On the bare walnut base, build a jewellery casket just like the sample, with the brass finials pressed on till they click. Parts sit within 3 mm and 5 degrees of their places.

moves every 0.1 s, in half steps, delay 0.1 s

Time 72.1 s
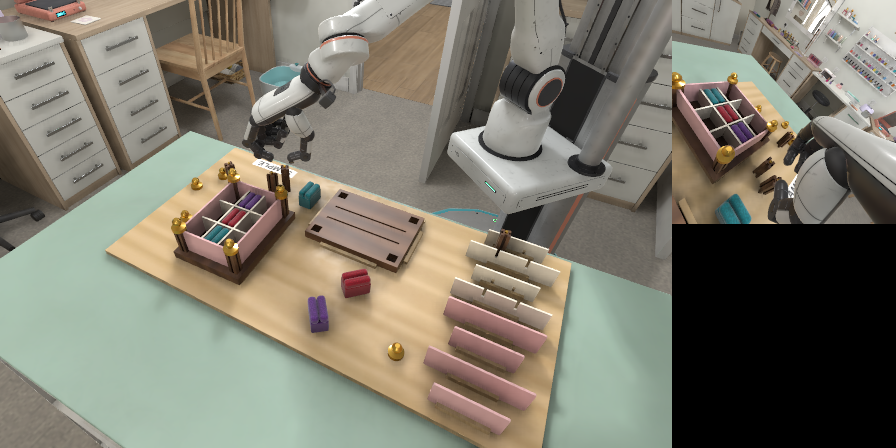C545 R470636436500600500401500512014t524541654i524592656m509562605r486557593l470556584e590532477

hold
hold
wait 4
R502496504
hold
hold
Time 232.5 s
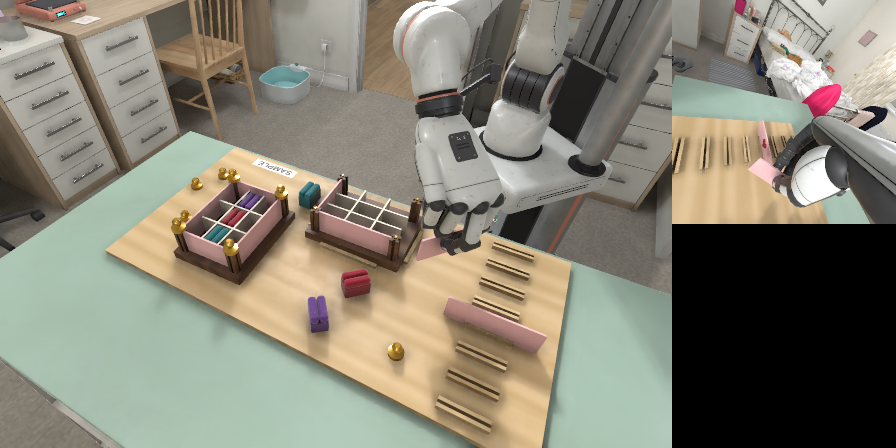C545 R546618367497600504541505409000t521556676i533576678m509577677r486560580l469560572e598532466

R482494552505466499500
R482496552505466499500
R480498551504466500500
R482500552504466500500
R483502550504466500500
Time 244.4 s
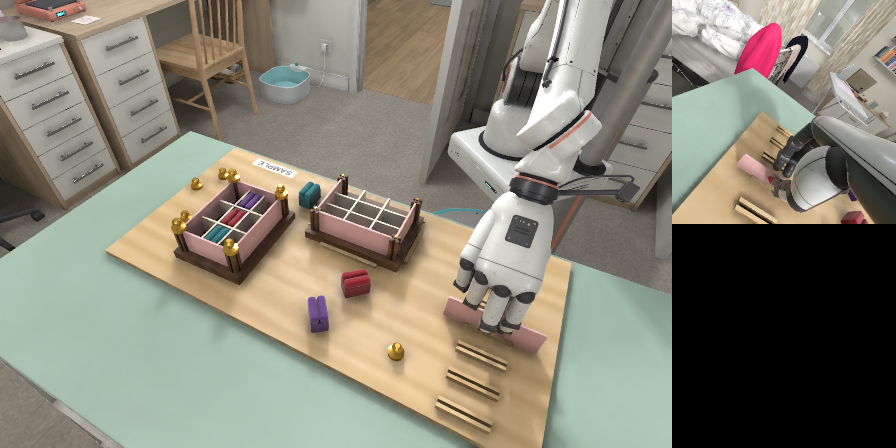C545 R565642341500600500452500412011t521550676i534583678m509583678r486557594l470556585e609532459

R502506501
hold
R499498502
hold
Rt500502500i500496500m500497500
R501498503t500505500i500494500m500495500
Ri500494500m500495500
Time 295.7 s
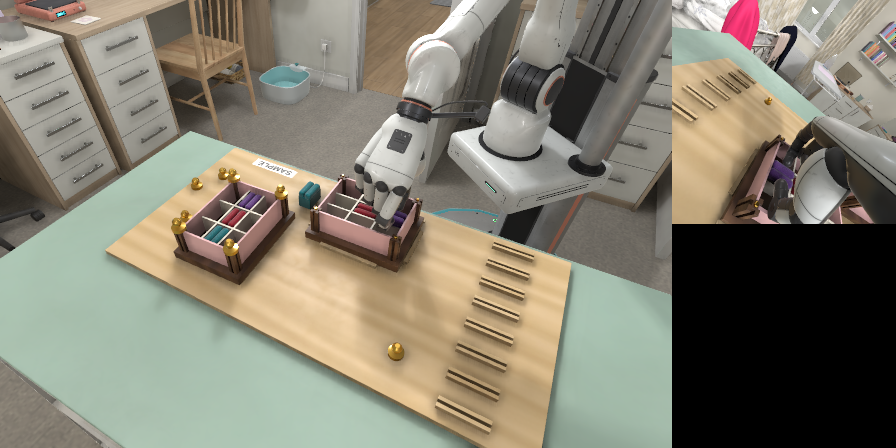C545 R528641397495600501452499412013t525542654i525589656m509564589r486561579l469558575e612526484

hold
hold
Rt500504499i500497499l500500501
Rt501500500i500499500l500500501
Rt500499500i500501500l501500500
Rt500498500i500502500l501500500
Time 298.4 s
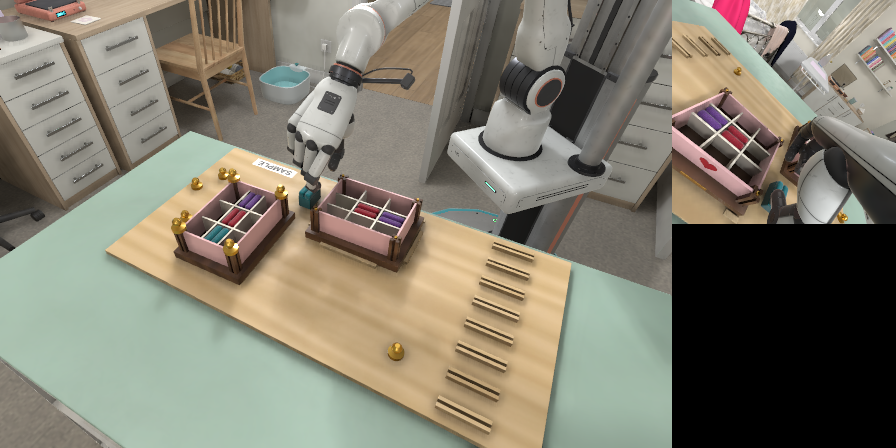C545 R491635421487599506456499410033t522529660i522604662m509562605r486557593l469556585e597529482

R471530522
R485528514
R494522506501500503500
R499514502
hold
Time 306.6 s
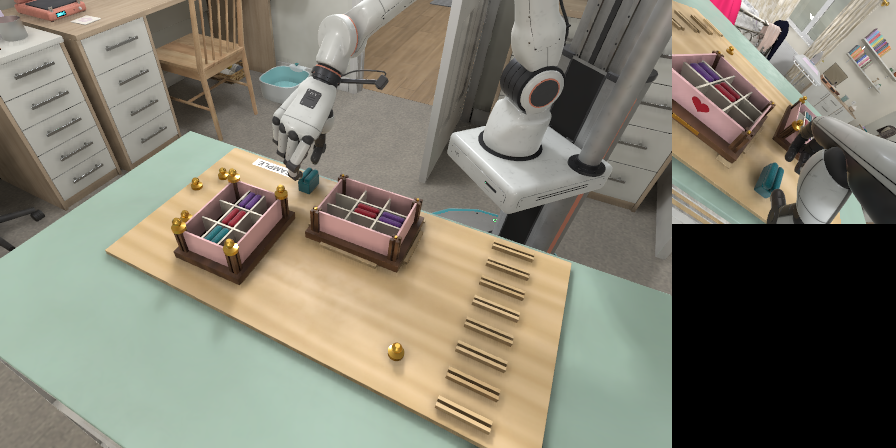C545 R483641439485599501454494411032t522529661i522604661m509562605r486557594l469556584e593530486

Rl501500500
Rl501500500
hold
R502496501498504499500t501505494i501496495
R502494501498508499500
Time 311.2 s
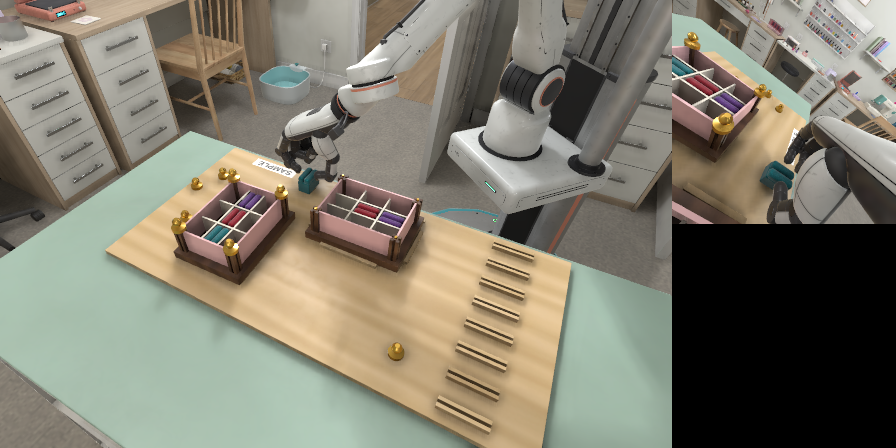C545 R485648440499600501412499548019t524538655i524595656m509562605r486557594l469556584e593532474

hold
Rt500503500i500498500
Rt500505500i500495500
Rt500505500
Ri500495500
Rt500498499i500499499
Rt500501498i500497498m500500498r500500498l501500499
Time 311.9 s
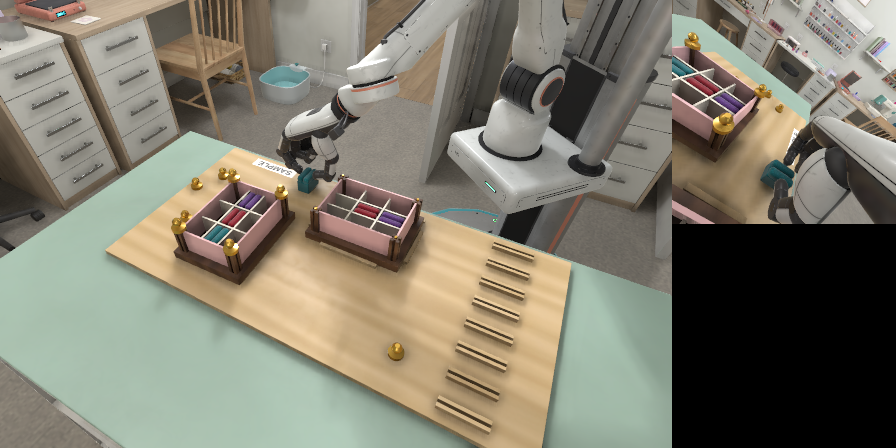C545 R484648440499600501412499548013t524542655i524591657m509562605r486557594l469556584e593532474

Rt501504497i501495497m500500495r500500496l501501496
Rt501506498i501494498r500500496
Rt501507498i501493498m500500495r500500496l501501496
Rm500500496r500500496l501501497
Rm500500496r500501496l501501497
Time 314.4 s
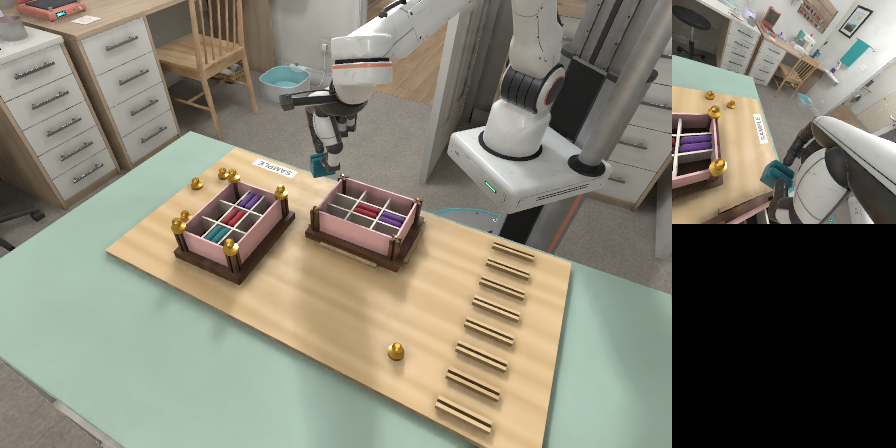C545 R495626423501600499476501597013t525542654i525589656m509564589r486561580l469560572e584540458

R516492479499534497500
R516492479498534499500
R516494479498536499500
R516496479499536497500
R515498481499534497500
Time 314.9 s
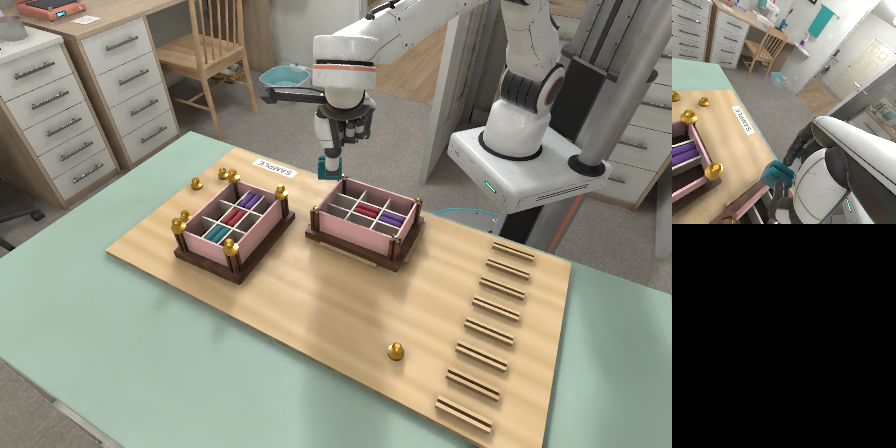C545 R499623417500600498509502600013t525542654i525589656m509564589r486561580l469560572e578547452

R515500481498532499500
R515500481498532499500
R514504483498530499500
R512506486498526499500
R510508490498520499500
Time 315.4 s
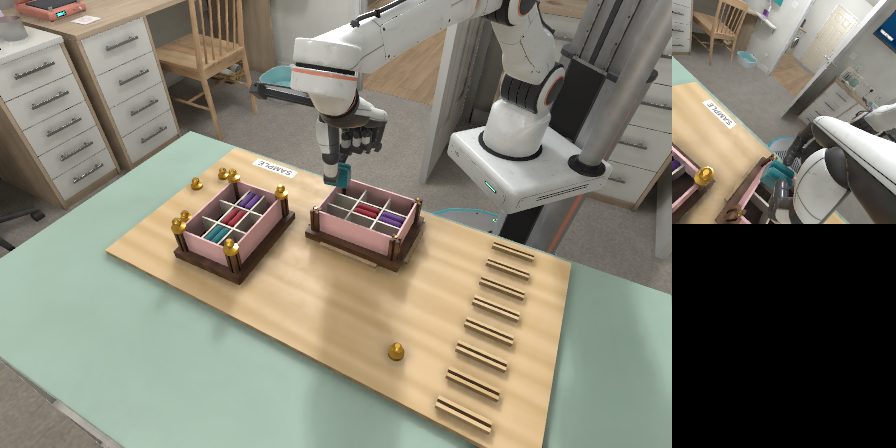C545 R503624411500600497538503593013t525542654i525589656m509564589r486561580l469560572e573553448

R509512492499516497500
R506518494498512499500
R503520499
R502512504
R501502503500500500500
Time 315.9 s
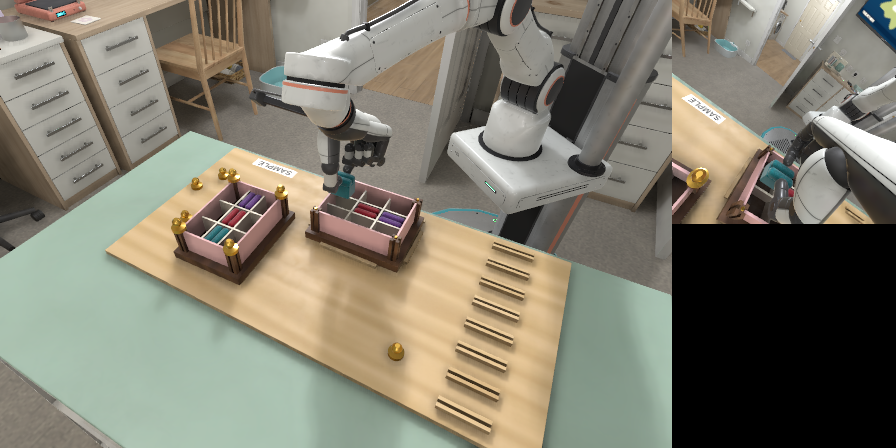C545 R504629409500600497548503588013t525542654i525589656m509564589r486561580l469560572e571555447

hold
hold
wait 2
R502498504
R501498505
hold
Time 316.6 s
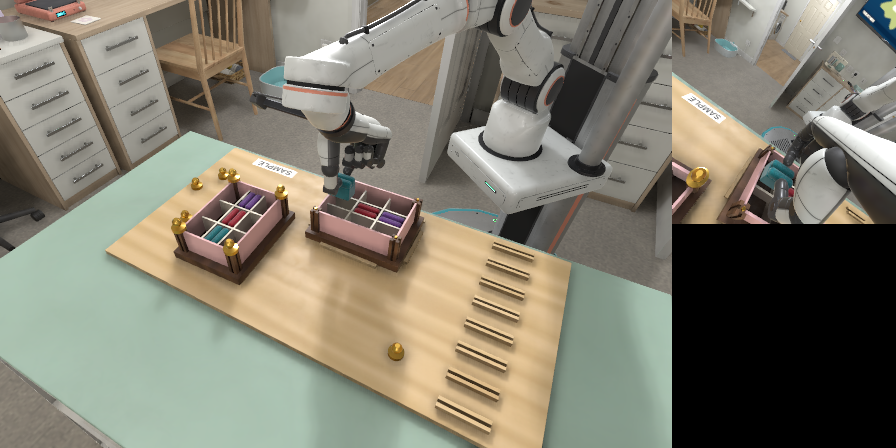C545 R504629409500600497548503588013t525542654i525589656m509564589r486561580l469560572e571555447

hold
hold
Ri501493498l501499502
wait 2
Rl501500502
hold
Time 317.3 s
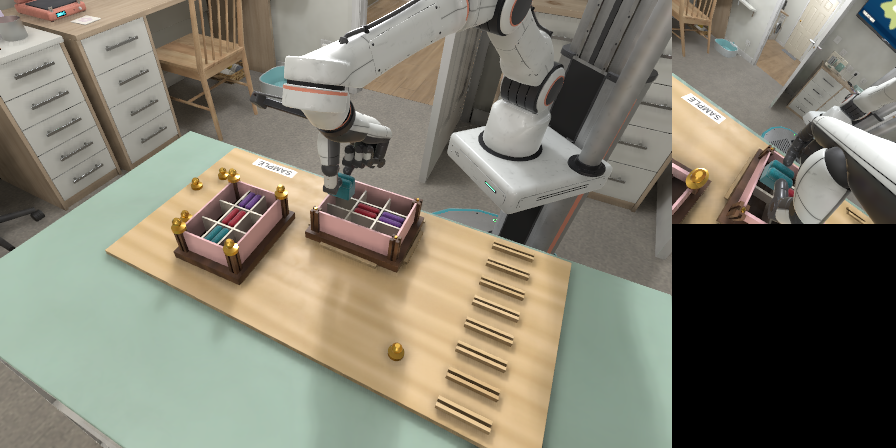C545 R504629409500600497548503588013t525542654i525589656m509564589r486562580l469559575e571555447

Rl501500502
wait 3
R503498502507498495500
R505500499513498494500
R503508495509500496500
R501514498
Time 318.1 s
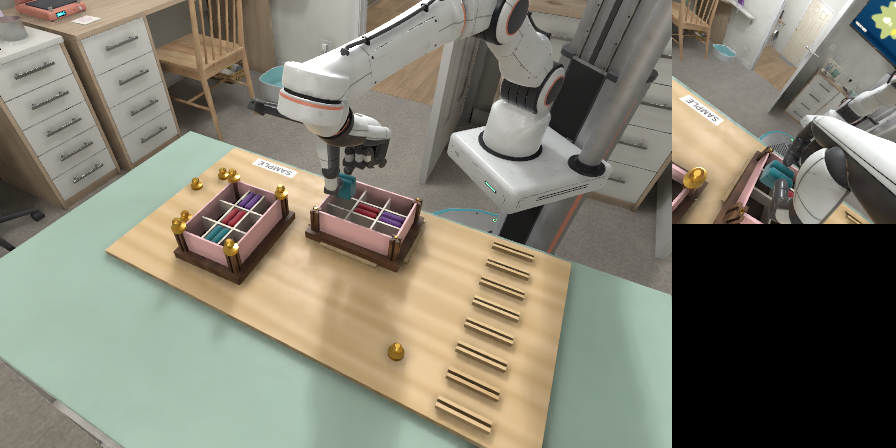C545 R505629409503600503547496588013t525542654i525589656m509564589r486562580l469559575e569560444

R501516503503500499500
R501516503
R502512501
R503510502
R501510503
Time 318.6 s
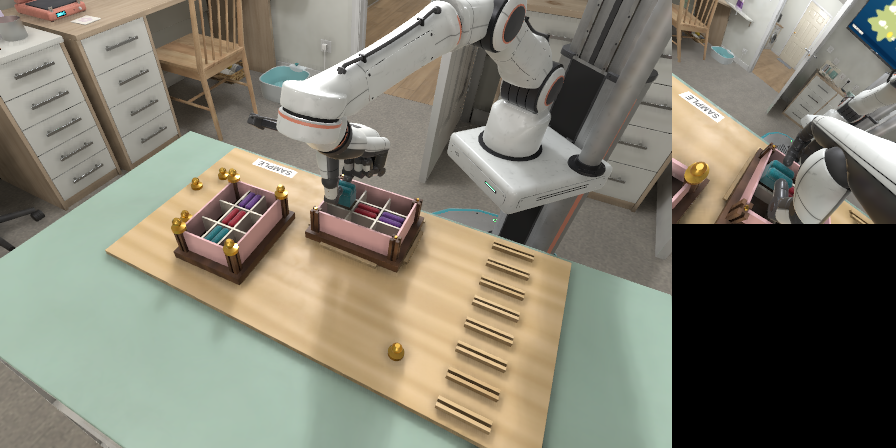C545 R505634409504600504547494588013t525542654i525589656m509564589r486562580l469559575e568561443

R501508503
R501504503
hold
R501498503
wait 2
R502510504495500501500
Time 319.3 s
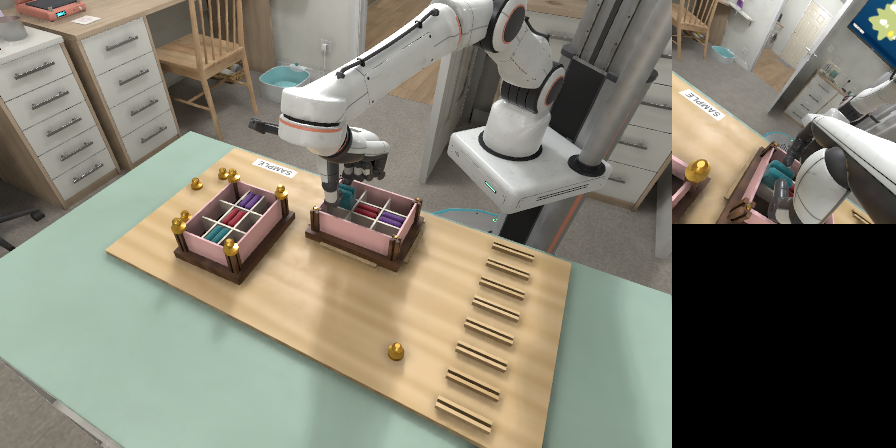C545 R505635409503600504547495588013t525542654i525589656m509564589r486562580l469559575e568561443

R502522504492500502500
R502524504492500502500
R501516503494500503500
R501508503
hold
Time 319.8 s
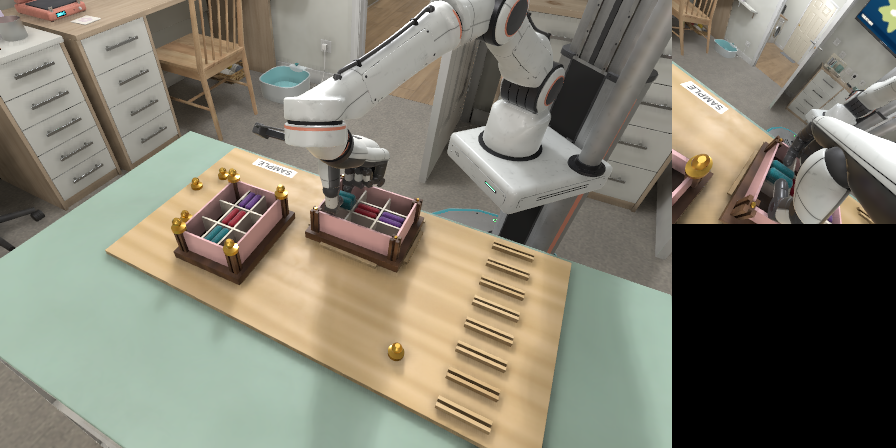C545 R505640409502600499547500588013t525542654i525589656m509564589r486562580l469559575e569558445

hold
hold
hold
Rt501503499i501497499l500500501
Rt500499500i500499500l500500501
Ri500501500l501500500
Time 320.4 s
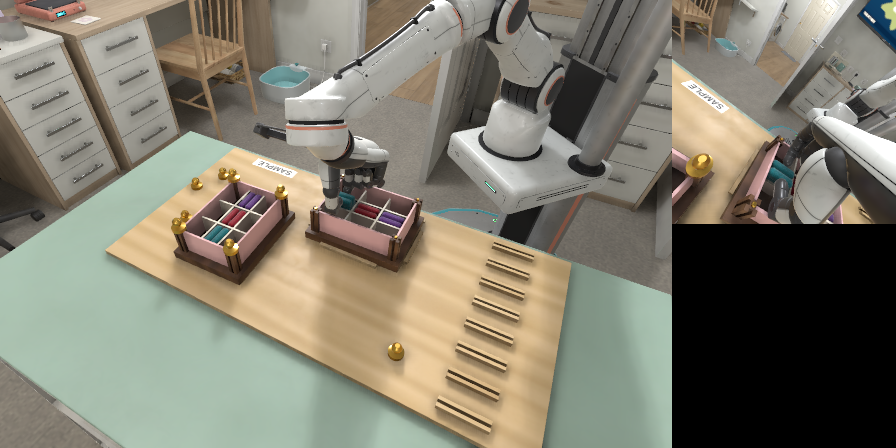C545 R505640409501600499547500588013t525542654i525589656m509564589r486562580l469559576e570558445

Rt500498500i500502500l501500500
Rt500498500i500503500
hold
Rt500499500m500499503r500499502l500499501
Rm500499508r500500505l500499502
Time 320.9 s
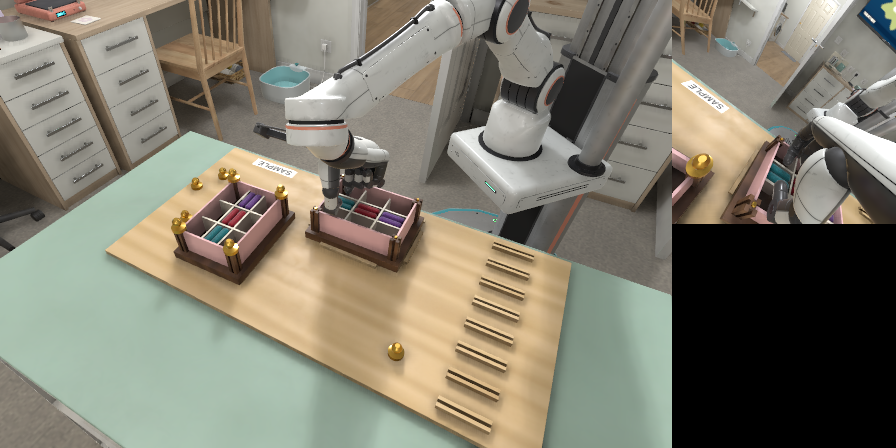C545 R505640409501600499547500588017t525539654i525593657m509564589r486561580l469559575e570558445

Rt500501500m500498512r500499506l501497505
Rm500498510r500495507
Rm500500508r500496506l501499505
Rm500500505r500498506l501499503
Rm500501503r500501505l501500503
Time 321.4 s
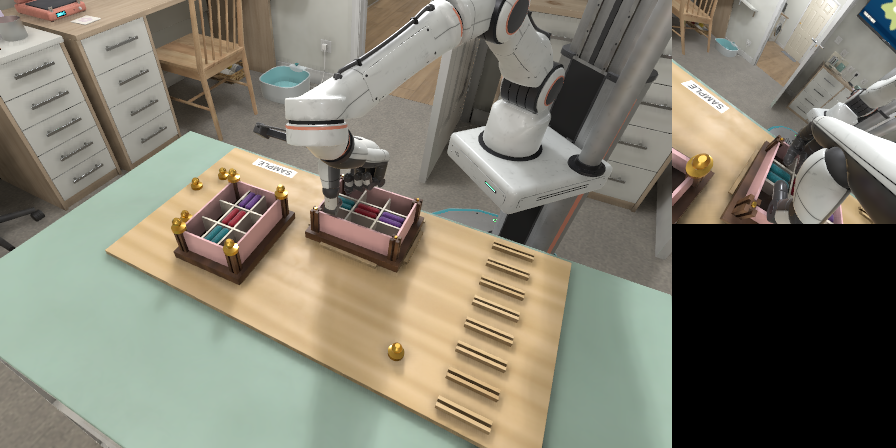C545 R505640409501600499547500588016t525540654i525593657m509561603r486557589l469556582e570558445

R501488503t500501500m500500502r500500503l501500502
R500472504r500500502
R486460513500494500500
R463462525500486500500
R439470534500478500500
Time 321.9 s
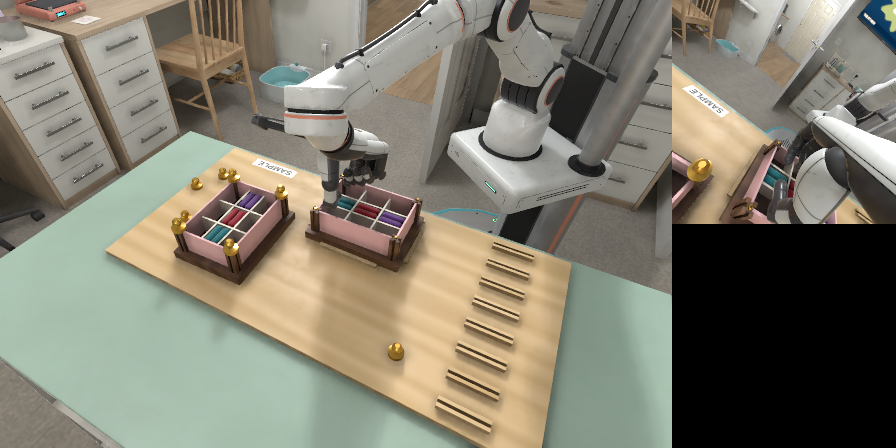C545 R502634410501600499544501590015t525541654i525593657m509561605r486557594l470556584e569558446

R421476545500472500500
R415482548500470500500
R411486550501470503500
R409490549501468503500
R409494549501468503500
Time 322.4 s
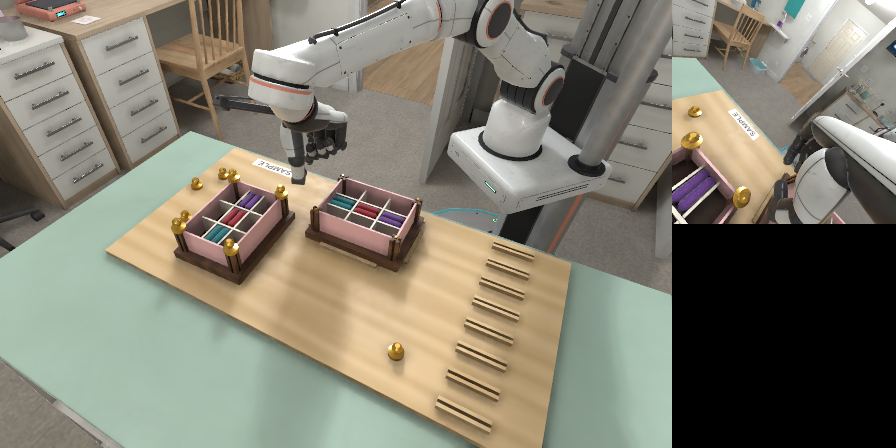C545 R481629422503600499519501598015t525541654i525593657m509561605r486557594l470556584e562563449

R407498550501468505500
R409504549501470505500
R409506549500470504500
R407512550500468504500
R410518548500468504500
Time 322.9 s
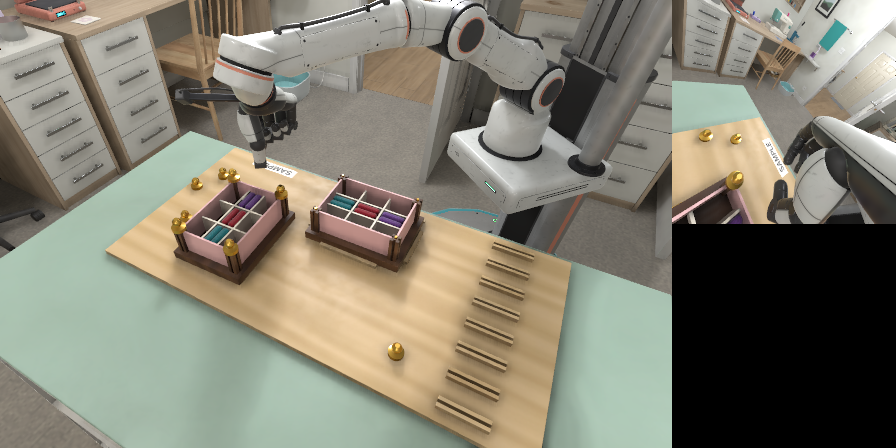C545 R456630436503600500490500600015t525541654i525593657m509561605r486557594l470556584e553572454

R414526545499470506500
R421532540499474506500
R434538534499478506500
R452542523500484504500
R468542516500488504500
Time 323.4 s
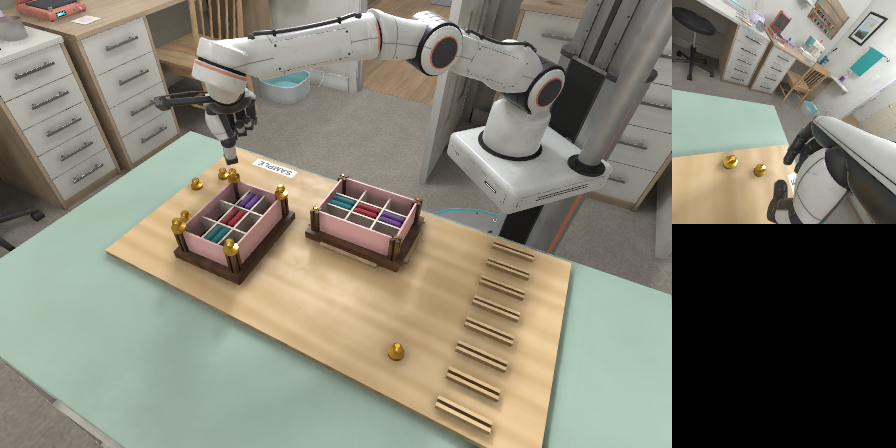C545 R436639447502600501466500594015t525541654i525593657m509561605r486557594l470556584e546581458

R479538509
R490532506498498503500
R496522502
hold
hold
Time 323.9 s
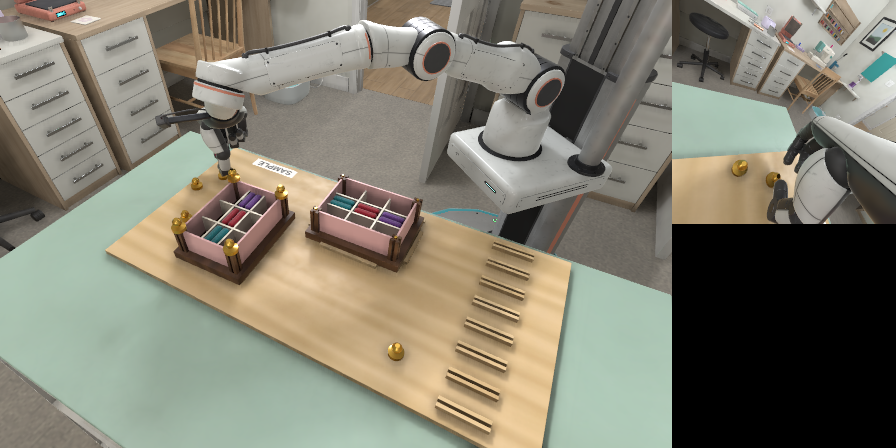C545 R432648449501600501462500593015t525541654i525593657m509561605r486557594l470556584e545582459

hold
R502500501
hold
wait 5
R504508500
R504518500
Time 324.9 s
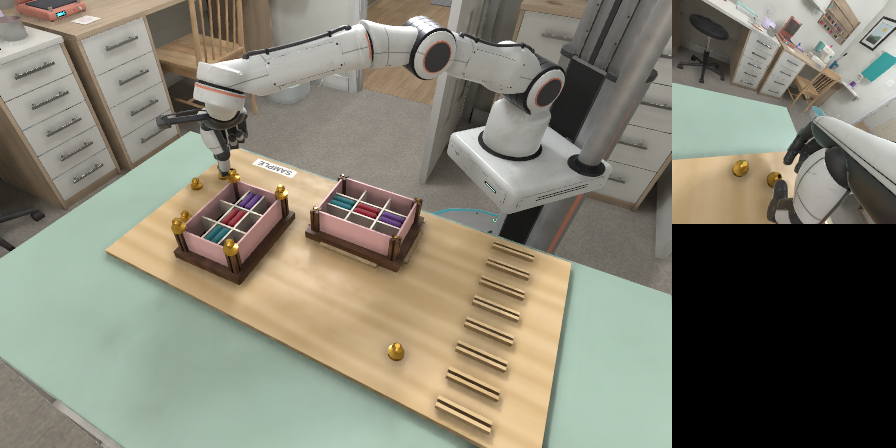C545 R432648449500600500462500593015t525541654i525593657m509561605r486557594l470556584e545581459

R504524500502498501500
R502522501
R502518501499500502500
R502512501
hold
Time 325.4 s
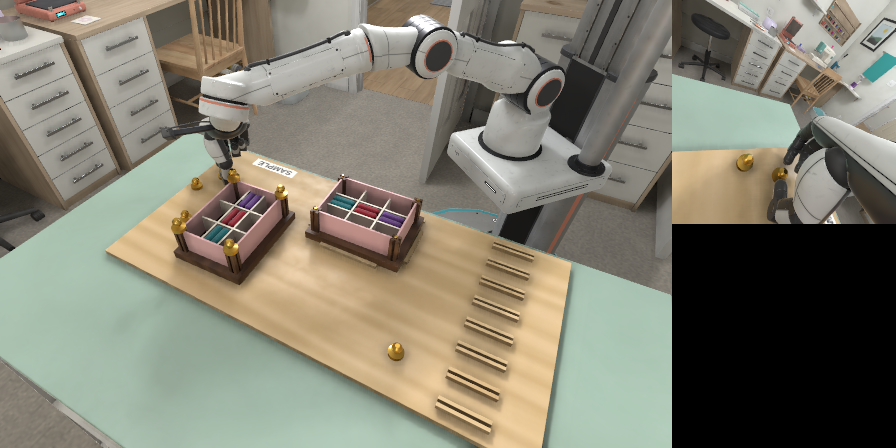C545 R433654449500600501462499592015t525541654i525593657m509561605r486557594l470556584e546581459

R501498503500500500500
hold
hold
R502498501t500502500i500497500
Rt499504500i500495500
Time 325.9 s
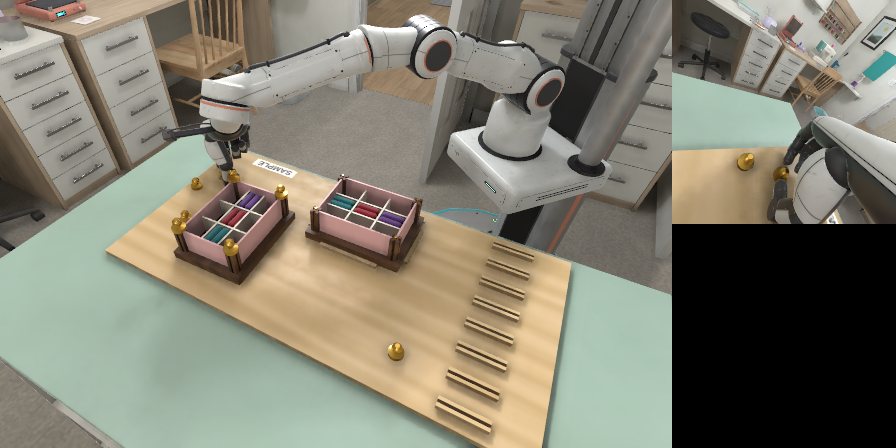C545 R433655449500600501462499592015t525541654i525592657m509561605r486557594l470556584e545581459

Ri500495500
Rt500503500i501495500
Rt500502500i500495500
Rt500502500i500495500
Rt500503500i500495500
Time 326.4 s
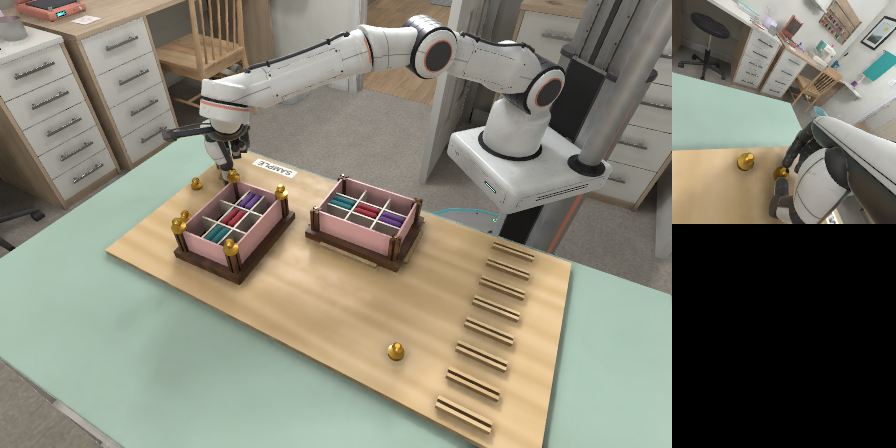C545 R433655449500600501462499592006t524546655i525585657m509561605r486557594l470556584e545581459

Rt500504500i501494500
Rt501500500i500499499
Rt501503498i501496497m500500499r500500499l500500499
Rt501507496i501492495m500500496r500500496l500500496
Rt501511495i502489495m500499495l501500496
Rm500500495r500500496l501501496
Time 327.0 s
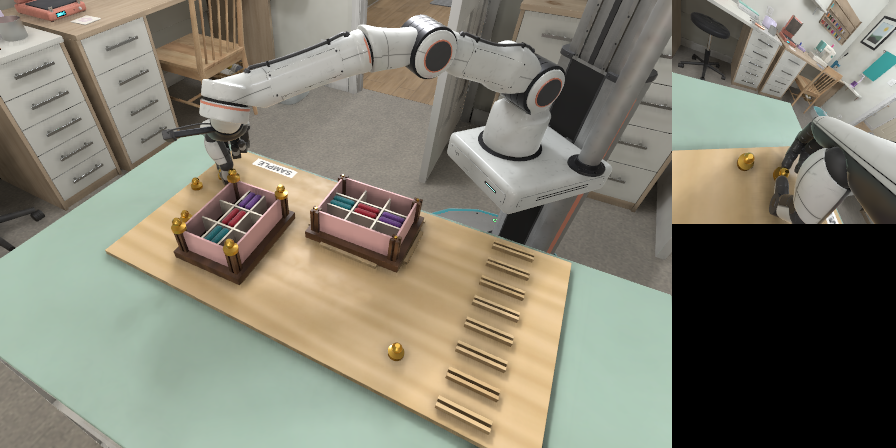C545 R433655449500600501462499592003t525547654i526582656m509562603r486557591l470556582e545581459

Rt501511496m500500495r500500496l501501496
Ri502490495m500500495r500500496
Rm500500496r500501496l500501497
Rm500500496r499501496l500501497
R502494501m500500496r499501496l500501497
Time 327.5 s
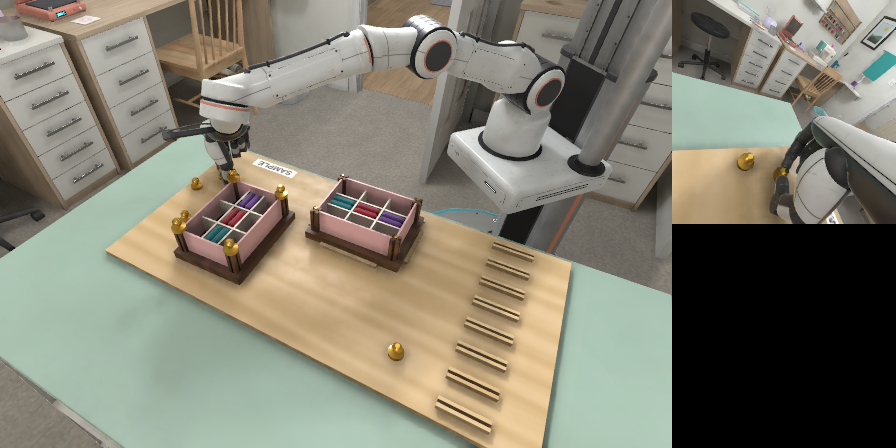C545 R433655449500600501462499592002t525548654i526581656m509561595r486557585l470557577e545581459

R502480501m500500496r499501496l500501497
R504462500
R513444494500502500500m500502498r500502498l500501498
R522434485500504500500
R538432471500506500500
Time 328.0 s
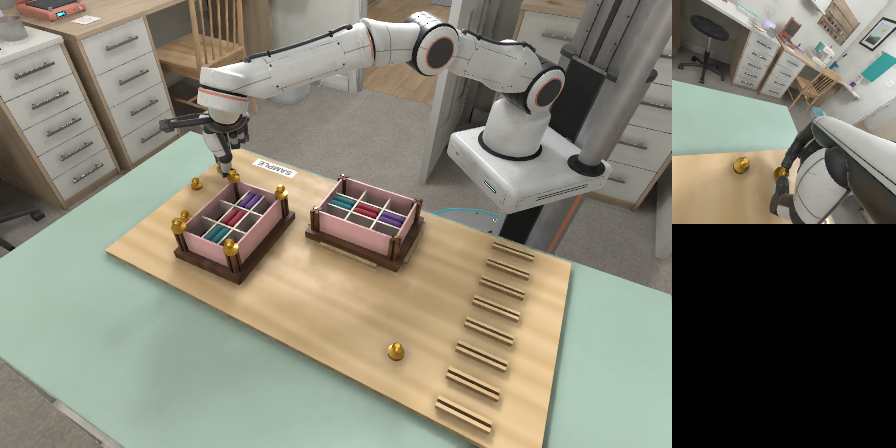C545 R434646448500600501463499593002t525548654i526581656m509562591r486559580l469559573e547577458

R552434458500508500500m500501499r500502499
R564444449501510498500
R573454445501512498500
R577468443501512498500
R579474439501512498500
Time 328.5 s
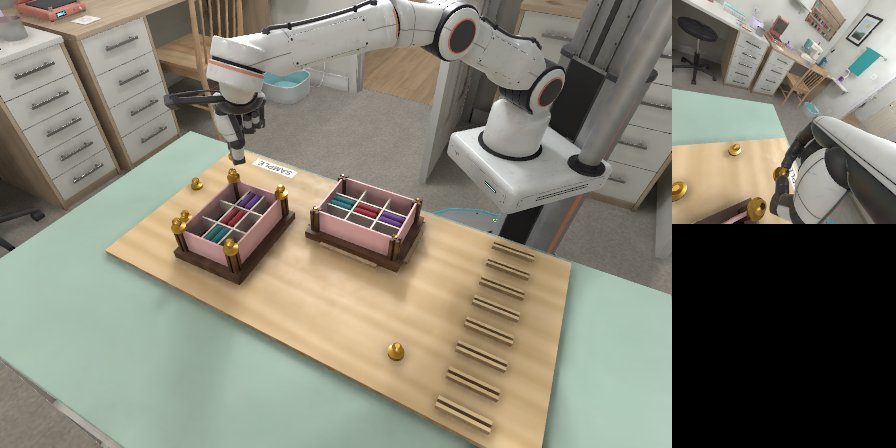C545 R449631435499600501471499596003t525548654i526581656m509564589r486561580l469559572e556567453

R580482438499514497500
R580488438499514497500
R580494438499512497500
R581498436501512498500
R579502439501514498500
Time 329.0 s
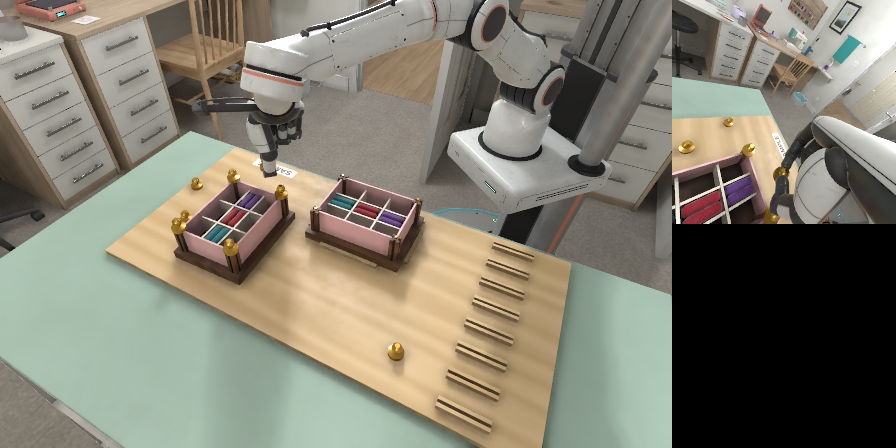C545 R469627417498600501483499598003t525548654i526581656m509564589r486561580l469559572e565562446

R577508443499514497500
R568512449499512497500
R557516457499508497500
R548520465499508497500
R537520475499506497500
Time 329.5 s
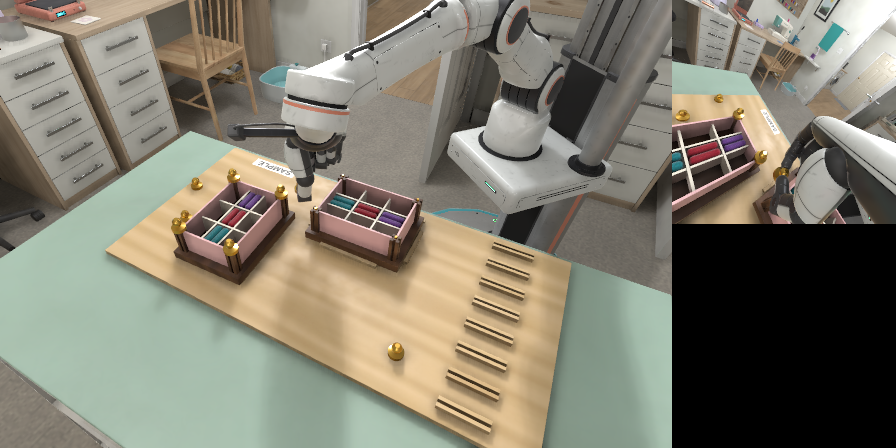C545 R488630401498600501494499600003t525548654i526581656m509564589r486561580l469559572e570562440

R522522485499504497500
R513520494
R504512500
hold
hold
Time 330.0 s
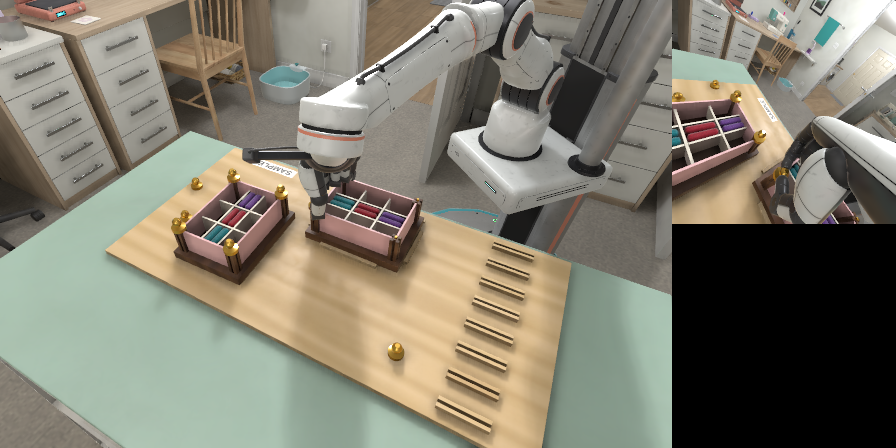C545 R491634399499600501496499600003t525548654i526581656m509564589r486561580l469559572e571563439

hold
hold
Rl501499503
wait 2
Rl501500503
hold
Rl501500503
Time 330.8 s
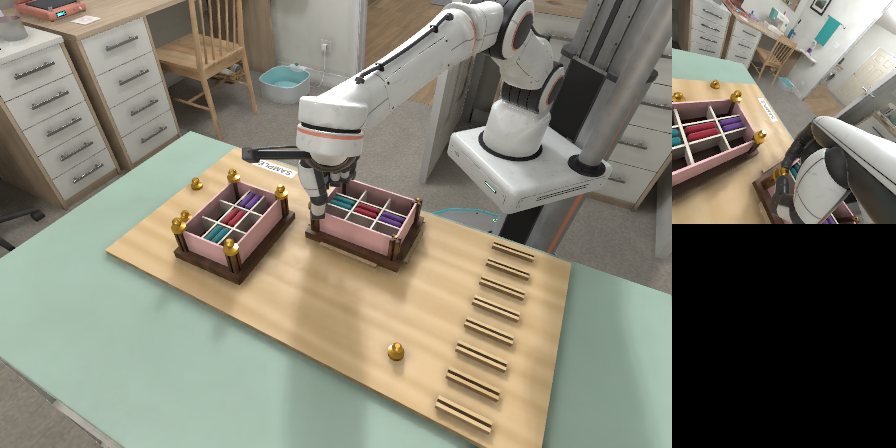C545 R491634399499600501496499600003t525548654i526581656m509564589r486561580l469558576e571563439

Rl502499502
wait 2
R502500504
R502502504
R503502506
R503502506
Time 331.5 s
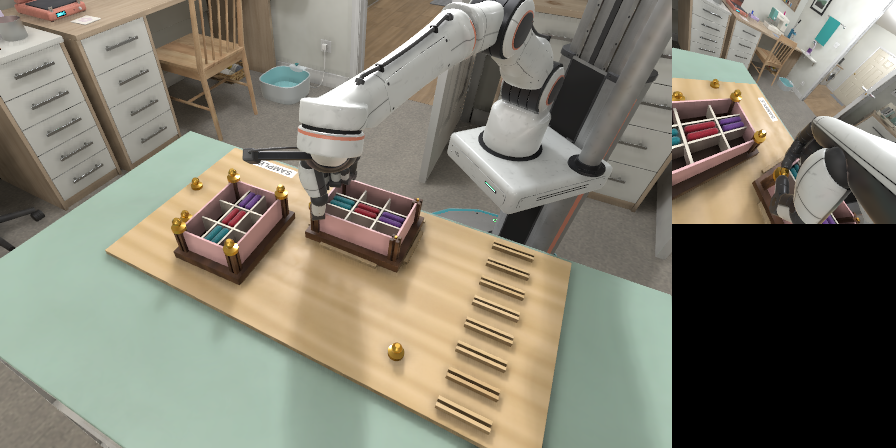C545 R491635399499600501495499600003t525548654i526581656m509564589r486561580l470557578e571562439

R504502505
R502504504
R501504503
R501504503
hold
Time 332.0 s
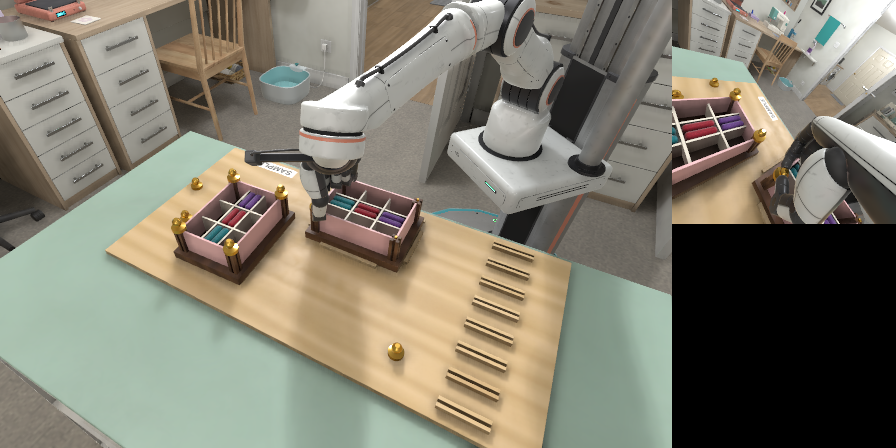C545 R491636400499600501495499600003t525548654i526581656m509564589r486561580l470557578e571562439

hold
R502500501
hold
hold
R501506503
R501512503
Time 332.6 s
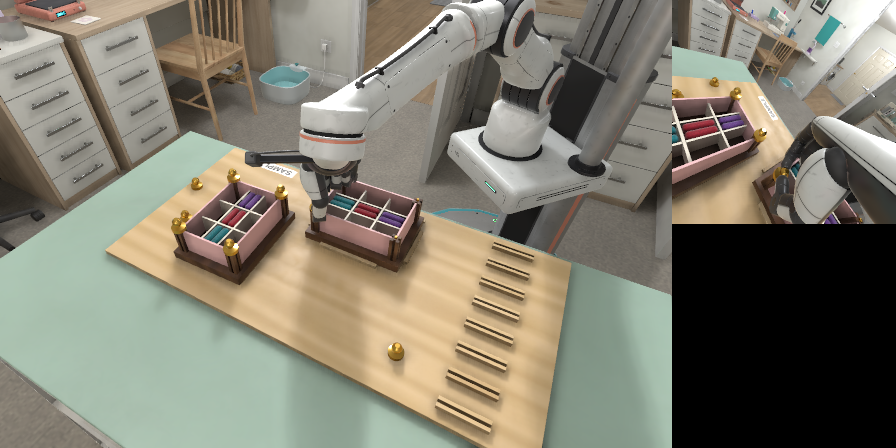C545 R491637400499600501495499600003t525548654i526581656m509564589r486561580l470557578e571562439

R502518501l500499502
R502522501i501492497
R502524501t501508497l500499502
R502524501l501499501
R503524502t501508498l501499501
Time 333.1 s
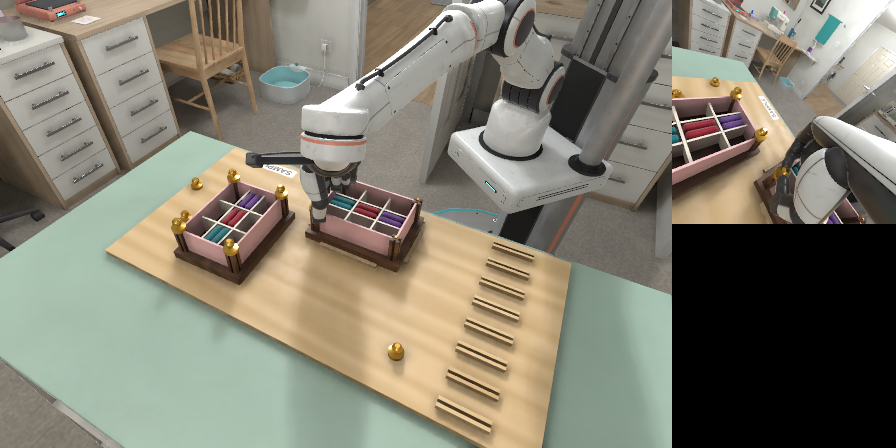C545 R491637400498600500496500600003t524548652i526582654m509564589r486561580l469556579e571562439

Rl501499501
R502516501i501495499l501499501
R502506501
R502500501
R502494501l501499501
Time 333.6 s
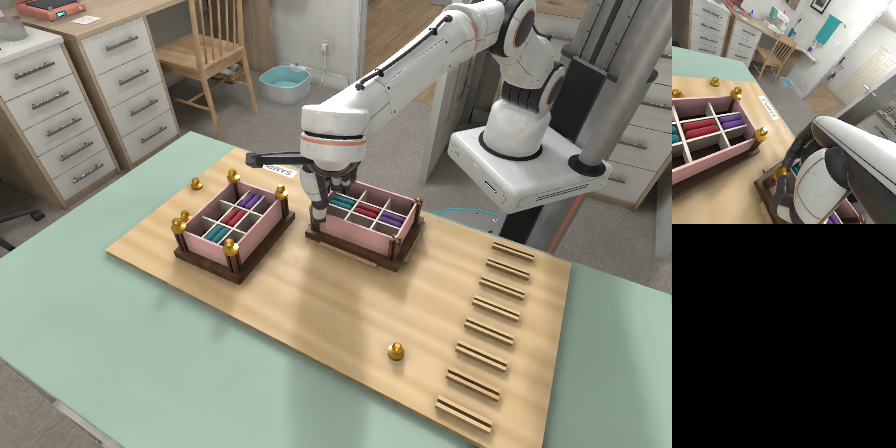C545 R491637399499600501496499600003t524549653i526582655m509564589r486561580l470554580e571562439

R502490504
R502488504
R500488504l501499501
R497492505i501494498
Rl502499501
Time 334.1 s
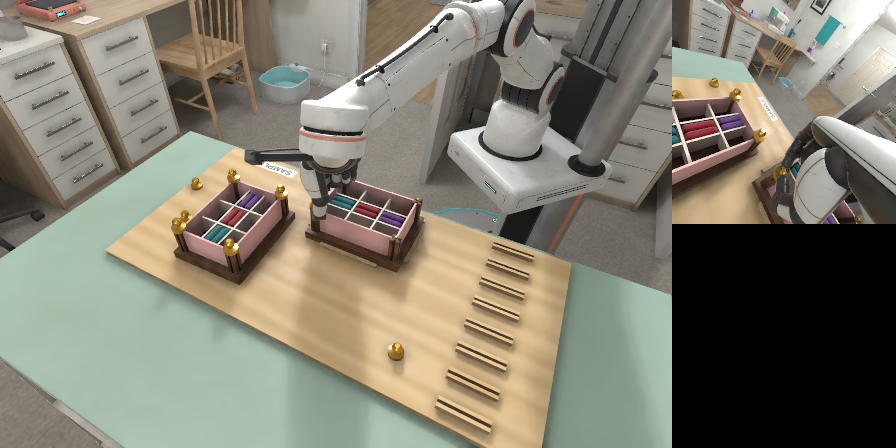C545 R491635400499600501496499600003t525549653i526583656m509564589r486561580l470553582e571562439

Rl502499501
hold
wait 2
R502500501
R504504500
R504506500
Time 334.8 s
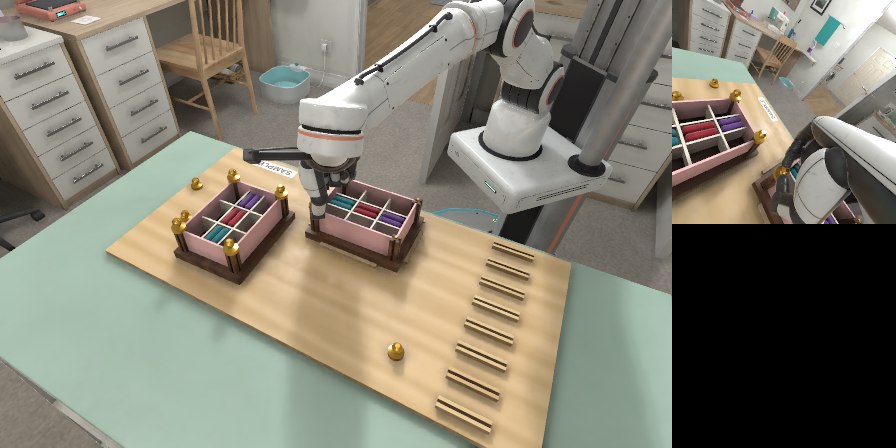C545 R491636400499600501496499600003t525549653i526583656m509564589r486561580l471552583e571562439

R502506501
R502504501
hold
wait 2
Rt500504499i500497499l501500501
Rt501500500i500499500l500501500
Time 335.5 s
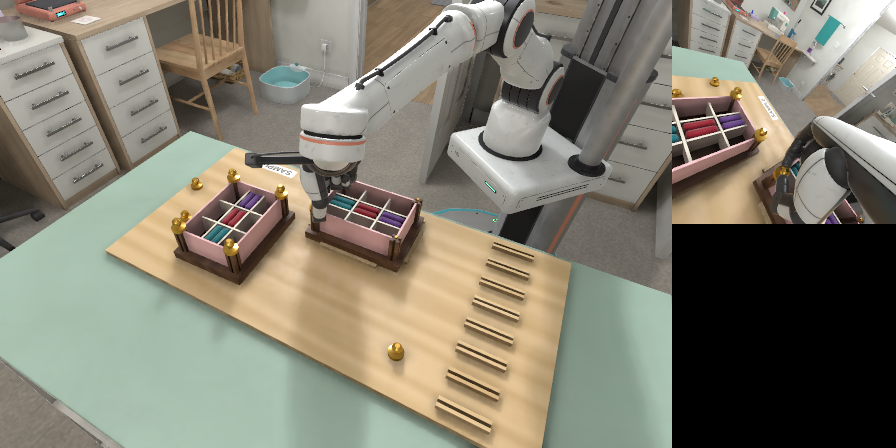C545 R491637399499600501495499600004t525548654i526583656m509564589r486561580l471552583e571562439

Rt500499500i500501500l500501500
Rt500498500i500502500r501500500l499500500
Rt500498500i500503500
Rt500497500i500503500
Rt500494500i499508500m500499506r500497504l500501501
Ri498509500m500499508r500496505l500502501
Ri499506500m500499508r500497509
